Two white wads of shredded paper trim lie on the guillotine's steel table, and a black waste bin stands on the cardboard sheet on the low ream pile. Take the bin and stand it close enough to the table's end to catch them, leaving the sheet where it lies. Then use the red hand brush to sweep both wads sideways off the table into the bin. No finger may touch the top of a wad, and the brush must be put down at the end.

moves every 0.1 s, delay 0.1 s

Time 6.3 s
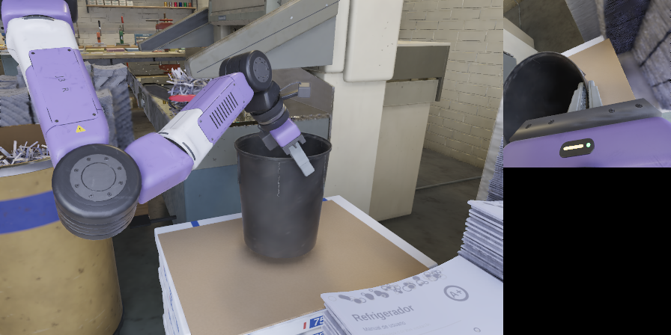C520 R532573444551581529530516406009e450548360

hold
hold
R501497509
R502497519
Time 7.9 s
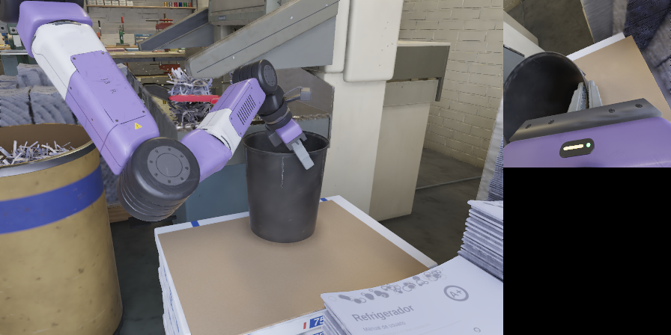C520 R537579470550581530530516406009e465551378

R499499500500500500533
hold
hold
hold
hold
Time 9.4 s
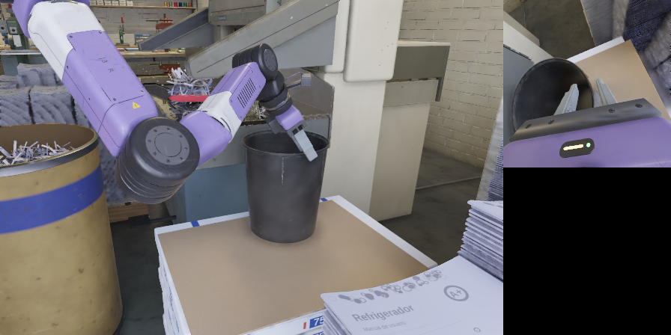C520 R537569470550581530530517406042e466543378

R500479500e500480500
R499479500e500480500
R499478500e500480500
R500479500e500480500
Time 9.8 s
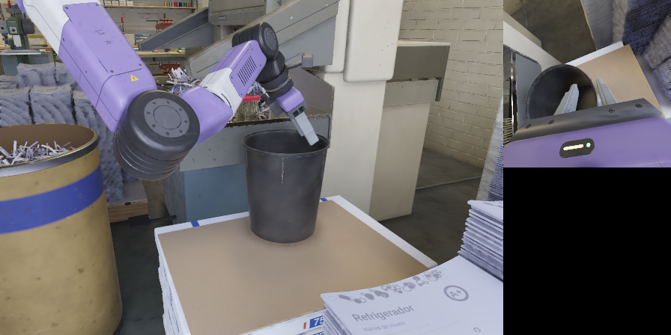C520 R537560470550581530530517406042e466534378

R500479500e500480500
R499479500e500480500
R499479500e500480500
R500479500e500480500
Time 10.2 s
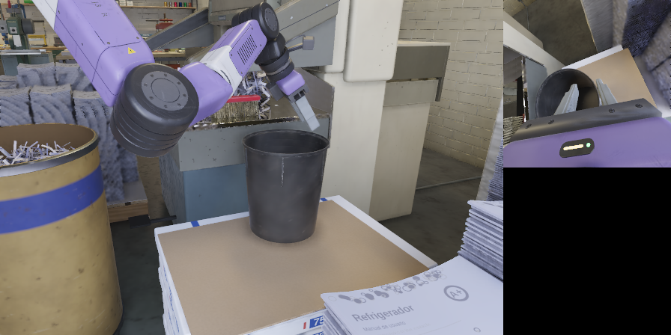C520 R537551470550581530530517406042e466525378

R500479500e500480500
R499479500e499480500
R499479500e499480500
R499482500e498481500
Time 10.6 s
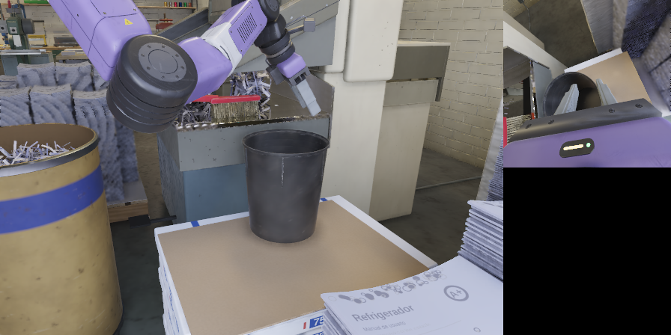C520 R537542470550581530530516406042e466516378

R500487500e497484500
R500493500e498491500
Re499498499
hold
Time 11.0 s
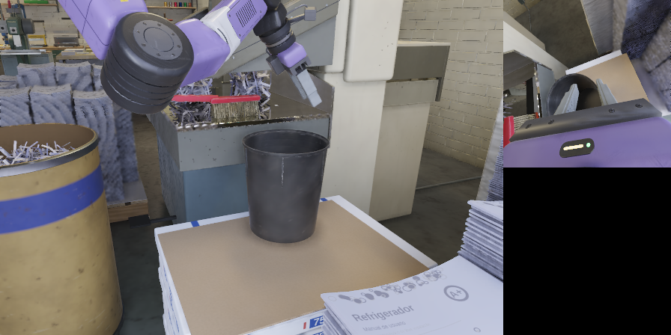C520 R537538470550581530530516406042e465509378

hold
hold
R491498504500500499513
R481498510499500499500
R470499517498500499500
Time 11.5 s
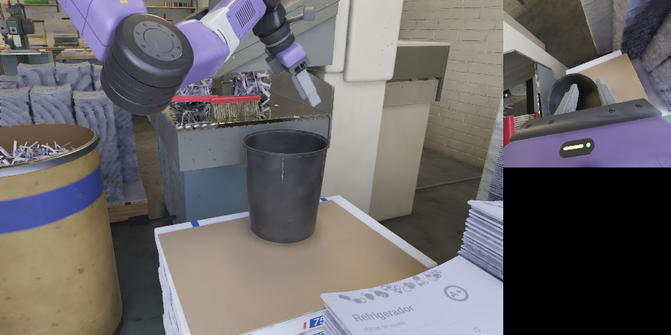C520 R535538471551581531530516406042e465510378

R461500522498499499500
R455499525498499498500e499509516
R454498526498499498500e521489510
R453499527498499499500e546466508
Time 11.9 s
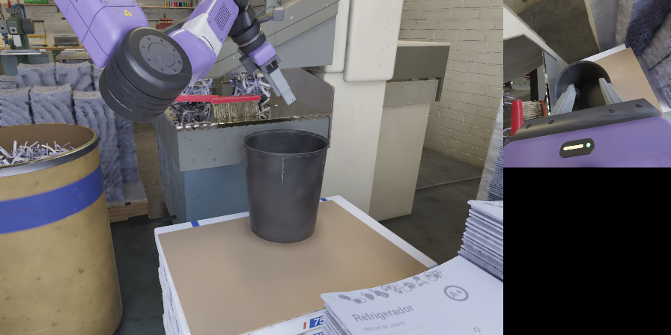C520 R519538480552580529532513406055e463514384

R453500526498499499500e556456518
R453500526498499499500e550461534
R453499526497498499500e538471547
R453499526497498499500e525483556
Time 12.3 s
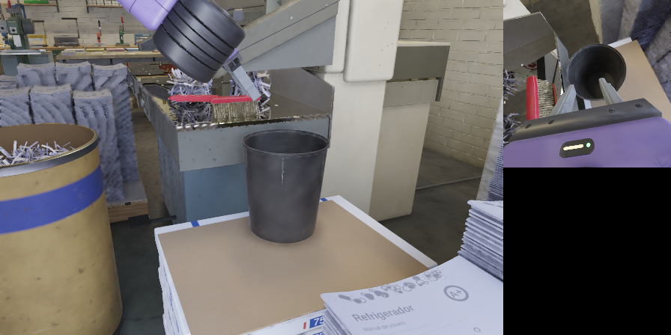C520 R499538492554580527533510406055e484498393

R453499526498499499500e517489561
R453499526498499499500e513486567
R453500526498499499500e508481572
R453499527498499499500e500479575
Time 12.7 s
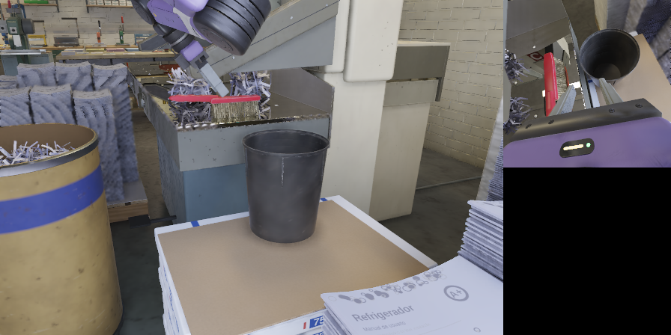C520 R478538504555580525535505407055e493491420

R453499526498499499500e493479574
R455499524498499499500e487477571
R460499522498499499500e484476564
R470499517499499499500e486479547
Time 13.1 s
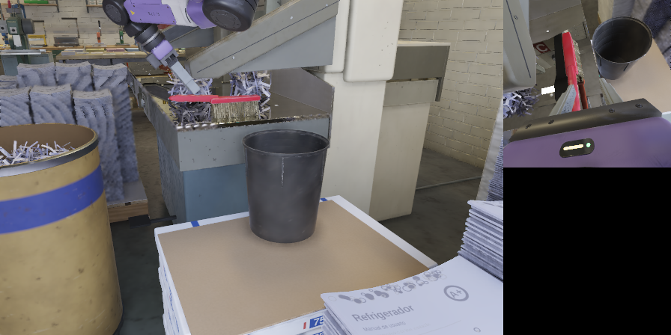C520 R458538515557579524537502407055e490482452

R481499511499499500500e489484530
R491499504e495490514
hold
R499499499
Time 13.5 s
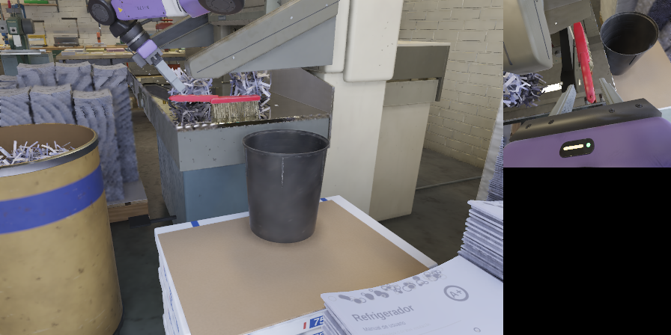C520 R449538520557579523537500407055e485474467

hold
R500499500
R502506500e501493503
R504514501e501488506
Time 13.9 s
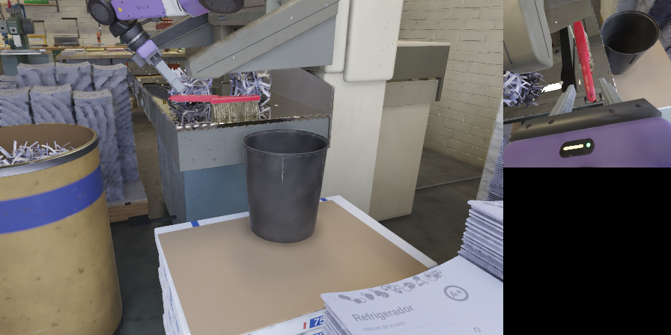C520 R448539521557579523538500407055e485474467

R505520502e500485509
R506524502e498483512
R505521502e498485511
R504514501e499493505
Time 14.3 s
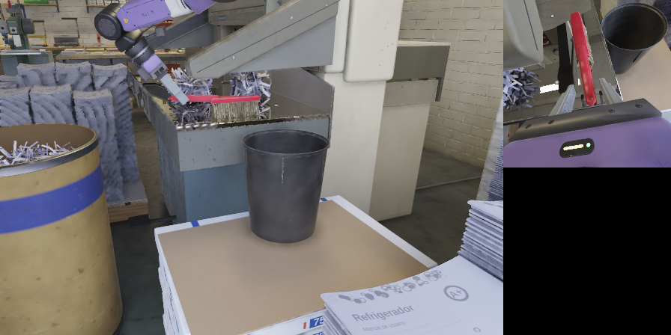C520 R451549522557579523538500407055e485468471

R502506500
hold
hold
R499499499500500500460
R499499499500500500460
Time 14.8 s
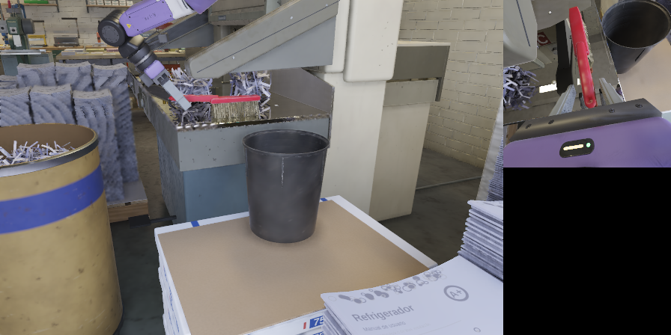C520 R452552522557579523538500407055e485467473

R500499499500500500460
R500498499500500500460
R500498500500500500478
hold
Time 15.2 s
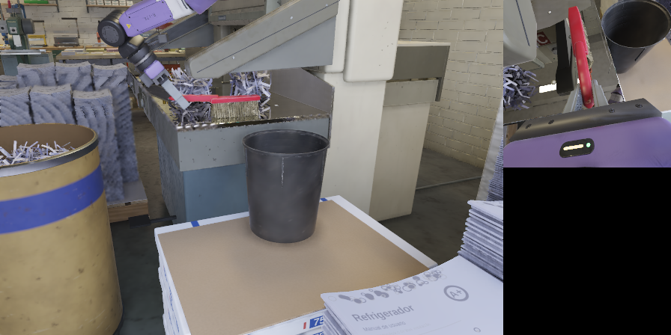C520 R452552522557579523538500407022e485467473

hold
hold
R491496499500497500500
R480493499500494500500
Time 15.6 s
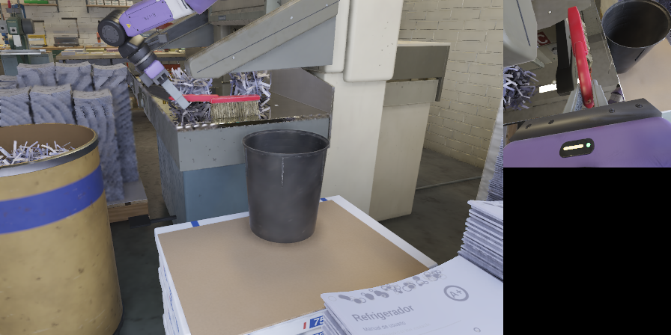C520 R452552522557579523537500407022e485467473

R467491500501490499500
R457490501501488499500e477493528
R450492500500487499500e470488536
R447495499500486499500e468497532
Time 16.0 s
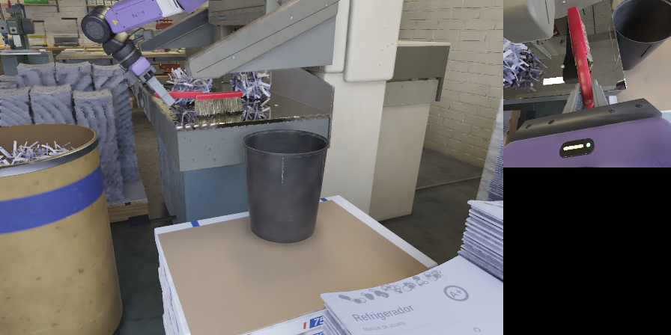C520 R438549522553579530550500413022e479466480

R446498499500485500500e466504527
R446498501500485500500
R446499504500485500500
R447499509501485500500e460494526
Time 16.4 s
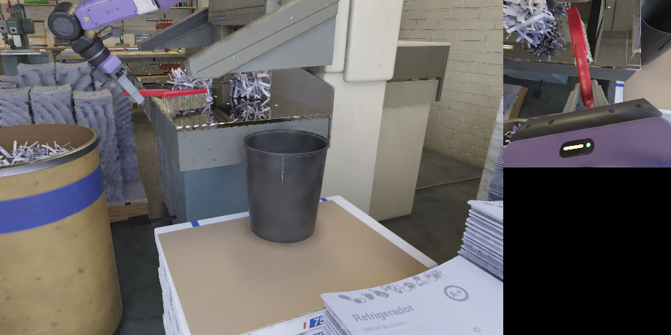C520 R414548523544580541568499427022e464465493

R451498519501484500500e460481527
R456498528501483499500e467481521
R469498538501485500500e481487511
R484498547502487500500e495487505
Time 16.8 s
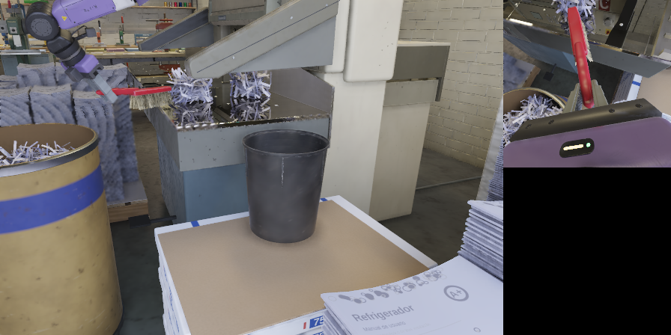C520 R392549531533580550584499446022e448460503

R500498551502490500500e502485502
R511497551502493499500
R520497550503496499500
R524498548503497499500
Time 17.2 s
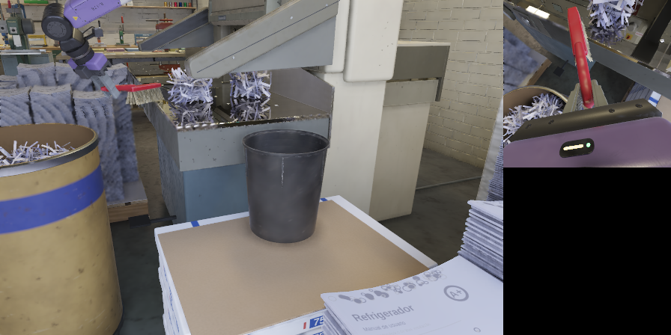C520 R390549552524581554592499461022e448454504

R526498543
R525498537502499500500
R520499527
R515499517502500499500
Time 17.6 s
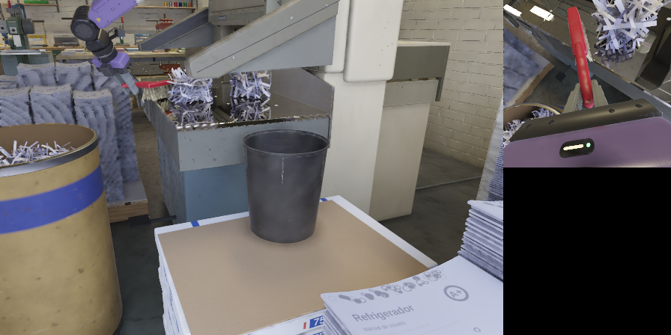C520 R399550571522580556594500465022e452453503

R508498508502500499500
hold
hold
R501498499502500500500
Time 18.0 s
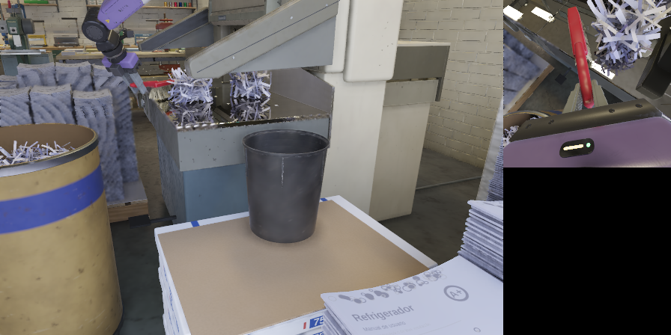C520 R403550576522580557594500465022e453453502

hold
R500497499502500499500
R500497499
hold
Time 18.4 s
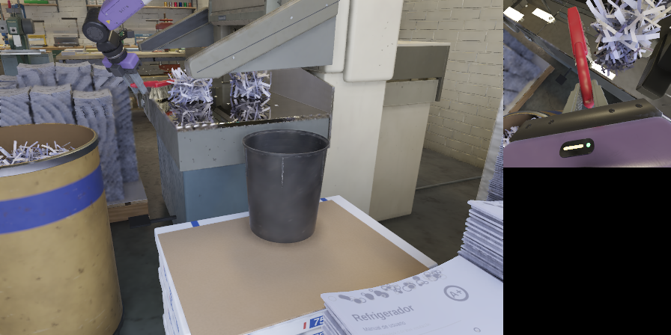C520 R403550576522579557594500465022e454453502

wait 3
R501497499
hold
R500497499
hold
hold
R509498496
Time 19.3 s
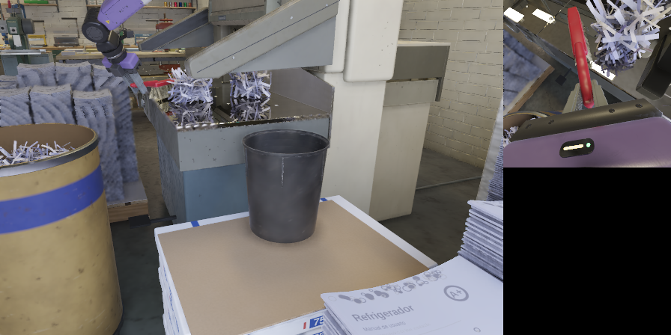C520 R403550576522579557594500465022e454453502

R519499493501501500500
R527500493501506500500
R528501496501510500500
R528500498501513499500
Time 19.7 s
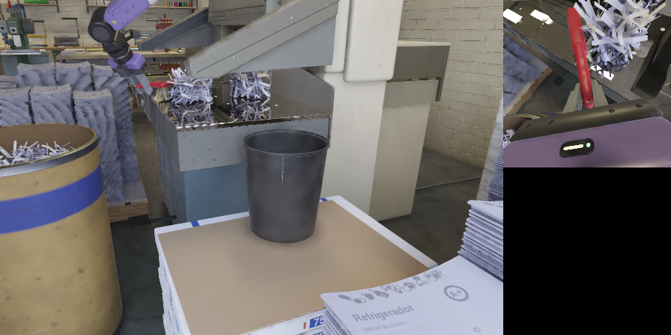C520 R410550574524579557592500462022e458453499

R526499498501513499500
R525497497502514499500
R526497495502514499500
R527498492501514499500e505500497
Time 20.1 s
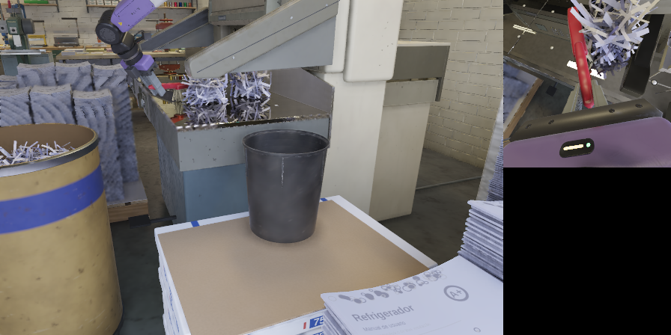C520 R422551574535579551582500443022e460456498

R528498490501514500500e507499496
R530497486501514499500
R532497482501515499500
R532498477501513499500
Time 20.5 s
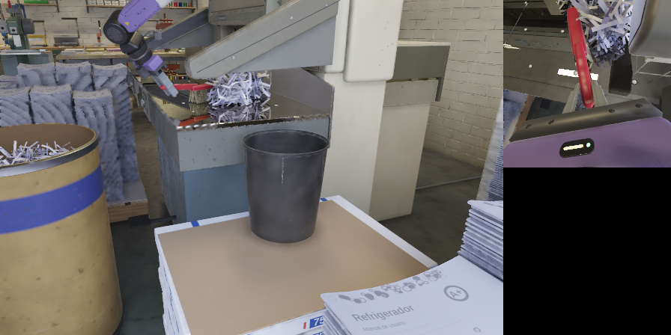C520 R435551569545579542568500427022e464456496

R533498473501512499500
R531498469501511499500
R528498467500509499500e520496484
R526498466500508499500e520495483
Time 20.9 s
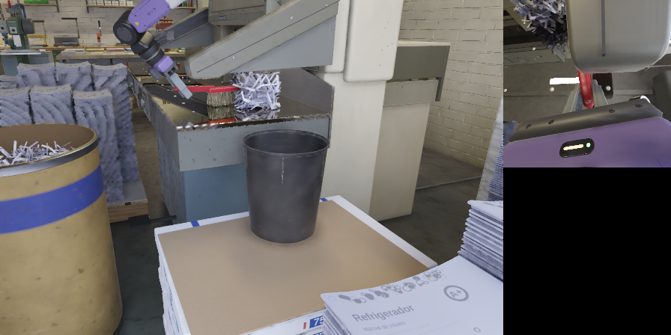C520 R449551558552579533553501415022e472457489

R525497465501507499500e521496481
R523498464501505499500
R522498463500504499500
R520497463500503499500
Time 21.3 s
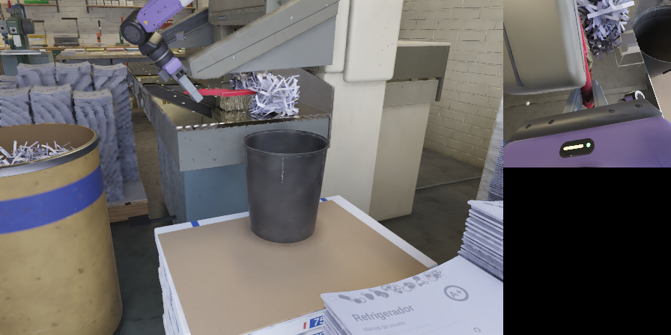C520 R460551543555579528544501410022e482455480

R518498462
R516498462500500499500
R515498464500499499500e516493477
R511498472e512492483
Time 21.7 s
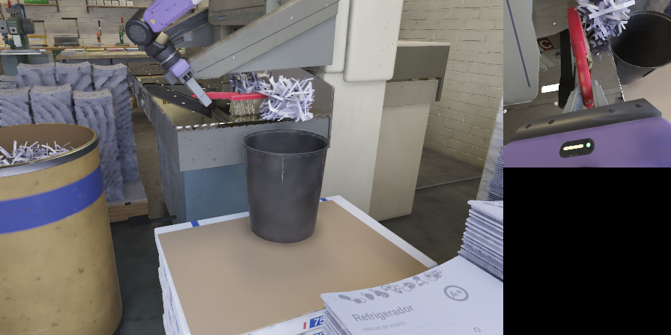C520 R468551526556579526542501409022e492454468

R508498481500499499500
R504498490
R501498497
hold
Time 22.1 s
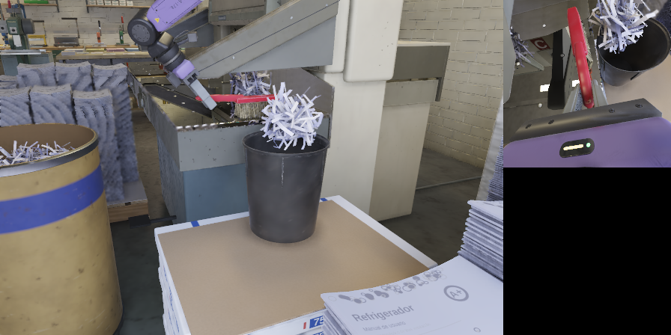C520 R472551517555579527543501410022e496451462

hold
hold
hold
R499498500500500498500
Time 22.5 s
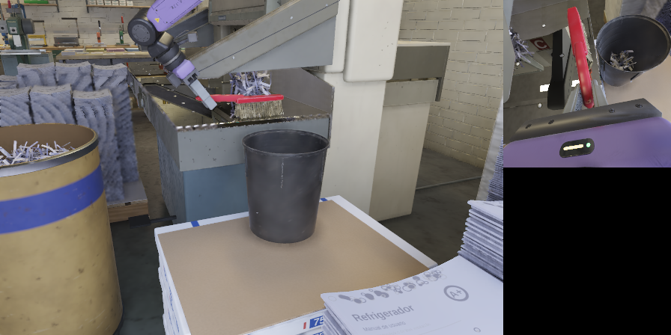C520 R472551517555579527543500410022e496451462

hold
hold
R500498500
hold
hold
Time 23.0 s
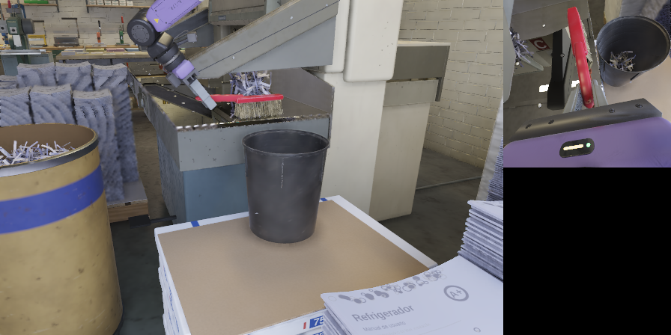C520 R472551517556579526543500410022e495451463

R494495507
R488492517
R481492529501501499500
R476493538e478504532
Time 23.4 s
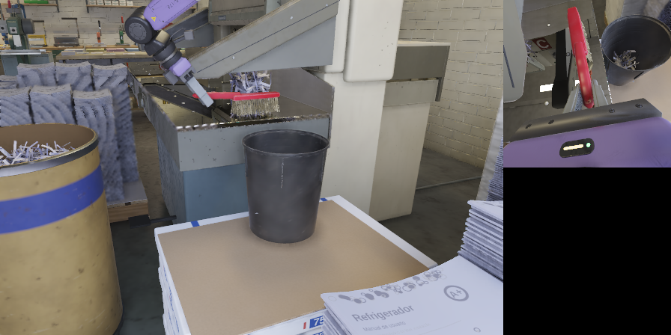C520 R468549523556579526543500410022e493452466

R473495543501501499500e472503537
R473497546
R472499546501501499500
R473499546501501499500
